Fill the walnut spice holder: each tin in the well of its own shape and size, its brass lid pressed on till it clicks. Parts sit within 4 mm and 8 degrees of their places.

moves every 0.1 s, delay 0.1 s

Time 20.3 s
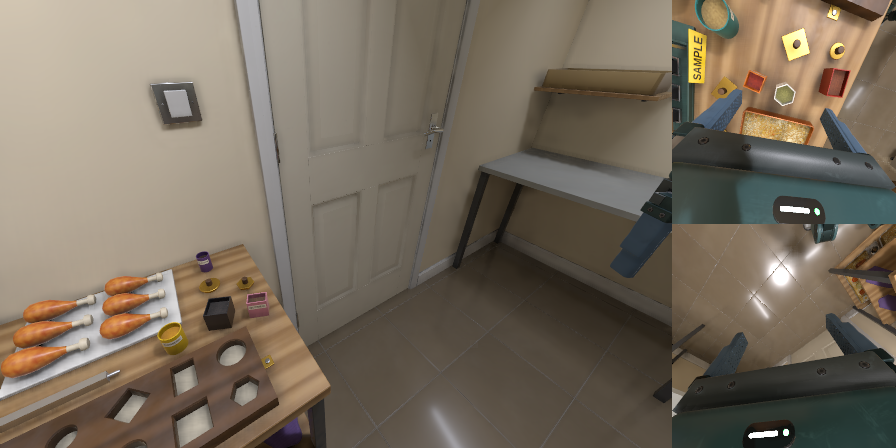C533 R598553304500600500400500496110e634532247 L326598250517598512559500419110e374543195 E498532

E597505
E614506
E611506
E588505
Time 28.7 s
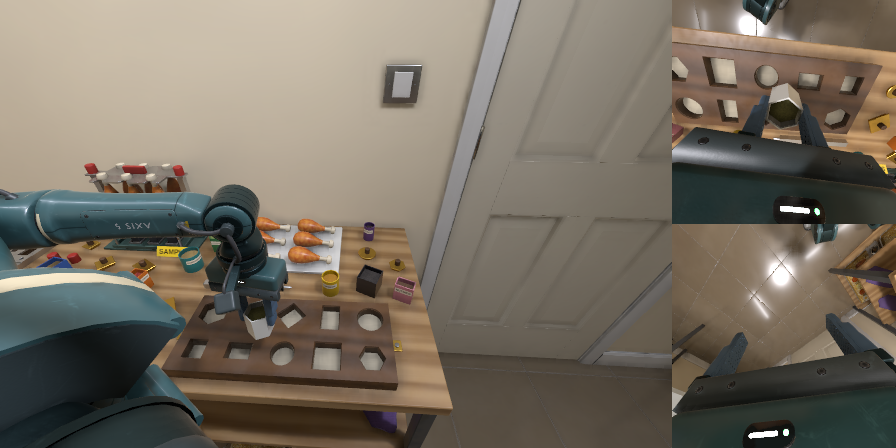C535 R626551232500600500417500555110e621531165 L470603320500600500402500521040e395544309 E534534

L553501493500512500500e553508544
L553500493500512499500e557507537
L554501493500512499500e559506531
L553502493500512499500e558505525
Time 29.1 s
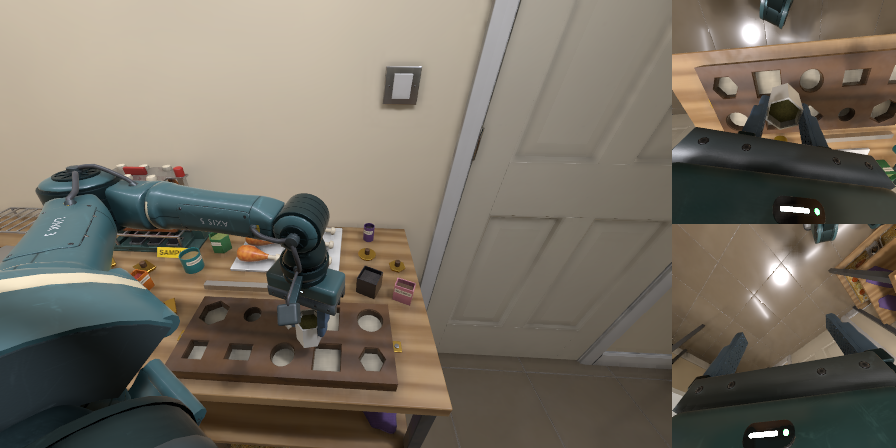C535 R626552232500600500417500555110e621531165 L492604317499600500407499538040e418547329 E534534

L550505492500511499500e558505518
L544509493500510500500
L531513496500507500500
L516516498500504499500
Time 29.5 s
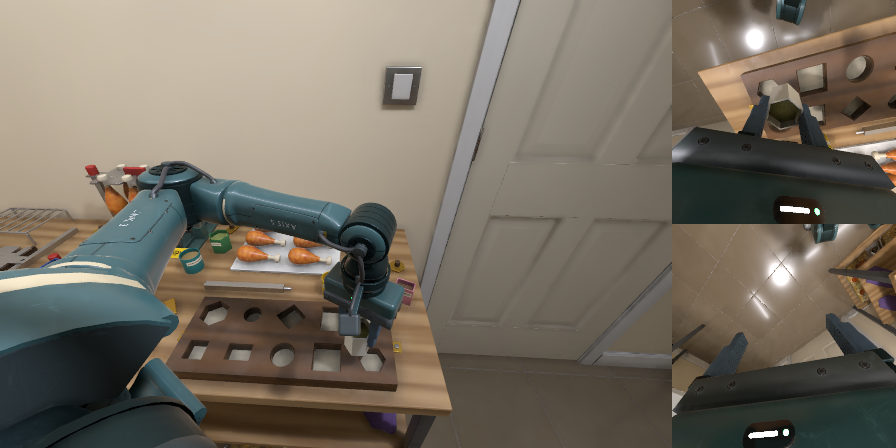C535 R626552232500600500417500555110e621531165 L513606314499600500415499552040e442550337 E534534

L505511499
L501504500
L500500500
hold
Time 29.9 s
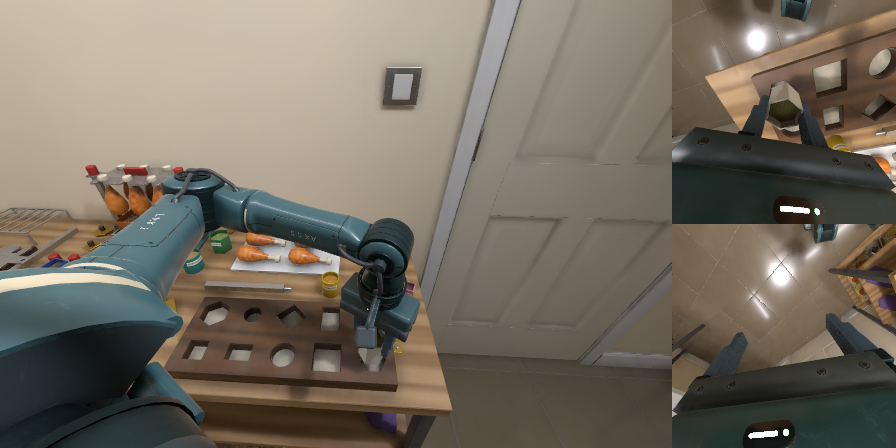C535 R626552232500600500417500555110e621531165 L517611314500600500417500555040e446552338 E534534

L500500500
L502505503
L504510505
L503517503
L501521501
